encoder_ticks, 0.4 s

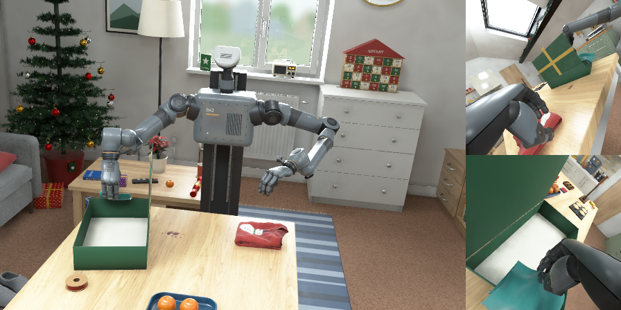R joints 32 46 -7 91 49 -92 6, 619 -383 132, -23 -4 -97, 96 16 -23, 0, tips 17 45 120, 25 58 124, 6 57 123, -13 54 121. L joints -22 78 -6 123 -53 16 117, 455 204 124, 33 -36 -87, -68 56 -48, 27, tips 17 -25 124, 26 -69 124, 6 -69 124, -15 -69 121. Torso joints 584. Base. Camera 2262 75 917, -94 -1 -34, -4 100 7
2407,2573,1970,3079,2603,1005,2115,0,17,45,120,25,58,124,6,57,123,-13,54,121,1792,2937,1981,3443,1449,2228,3381,27,17,-25,124,26,-69,124,6,-69,124,-15,-69,121,584,0,0,2048

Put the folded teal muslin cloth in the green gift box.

2423,2566,1954,3050,2601,1013,2104,0,20,64,110,24,43,117,6,50,120,-13,53,121,1792,2937,1981,3443,1449,2229,3381,27,17,-24,123,26,-69,124,6,-68,124,-15,-68,121,584,0,0,2048
